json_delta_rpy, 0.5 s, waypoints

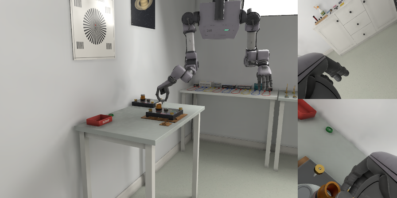R 377 -338 115, -1 -1 -100, -10 -100 1, 27, tips 15 24 124, 22 66 125, 5 67 125, -12 43 55, -28 40 51. L 310 280 215, 0 0 -100, -100 0 0, 96, tips 15 12 123, 26 -105 124, 5 -107 125, -16 -106 122, -40 -102 103. Base. Camera 1988 88 434, -93 -30 -19, -31 95 0

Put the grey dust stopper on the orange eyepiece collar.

{"right": {"position": {"x": 6.7, "y": -7.6, "z": -1.8}, "rotation": {"roll": 0.1, "pitch": -0.1, "yaw": 0.0}, "grip": 0.12, "thumb": {"thumb_x": 3.1, "thumb_y": 28.3, "thumb_z": -9.2}, "index": {"index_x": -0.9, "index_y": -13.4, "index_z": -4.0}, "middle": {"middle_x": 0.0, "middle_y": -14.3, "middle_z": -5.2}, "ring": {"ring_x": 0.1, "ring_y": 0.0, "ring_z": -0.1}, "little": {"little_x": 0.2, "little_y": 0.1, "little_z": -0.1}}, "left": {"position": {"x": -0.2, "y": -0.3, "z": -0.1}, "rotation": {"roll": -0.1, "pitch": 0.0, "yaw": 0.0}, "thumb": {"thumb_x": 0.0, "thumb_y": -0.2, "thumb_z": 0.1}, "middle": {"middle_x": 0.0, "middle_y": 0.2, "middle_z": 0.0}, "ring": {"ring_x": 0.0, "ring_y": -0.1, "ring_z": 0.0}}, "base": {"forward": 0.1, "left": 0.1, "turn_left": 0.0}}
